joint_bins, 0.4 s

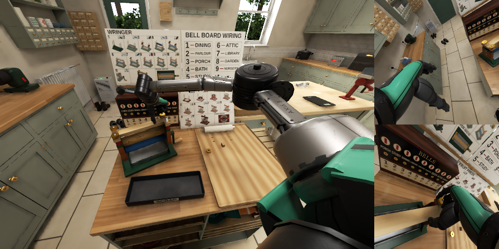R joints 102 31 -105 81 -118 81 -89, 616 -170 231, 1 0 -100, 80 -60 1, 37, tips 15 14 124, 17 89 126, 6 44 74, -10 40 66, -21 39 59. L joints 7 120 24 105 113 -74 26, 423 338 504, -1 0 -100, -100 0 1, 96, tips 15 12 123, 21 -106 124, 4 -106 125, -13 -107 122, -28 -104 102. Torso joints 361. Base. Head -29 35. Camera 93 -42 574, 70 -40 -59, -49 -87 2

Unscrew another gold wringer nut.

129 144 126 140 126 126 125 76 128 128 128 128 127 127 128 128 128 128 128 128 128 128 128 124 130 129 125 129 130 126 255 128 128 128 128 128 128 128 128 128 128 128 128 128 128 128 128 128 128 128 128 128
